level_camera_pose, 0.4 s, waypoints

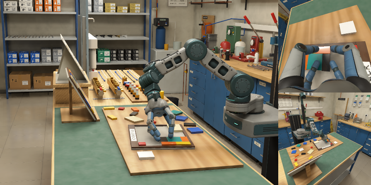R 110 505 1504, 24 75 -62, -64 60 48, 55, tips 0 -37 158, 38 0 157, 0 38 157, -37 0 157. Base. Camera 563, 0 22 98, 100 -1 0
R527626626524575438436560548055t500500500i500500500m500500500r500500500 B500500500

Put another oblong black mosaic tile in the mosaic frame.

R527620629524575438436560548061t500494500i505500500m500506501r494500500
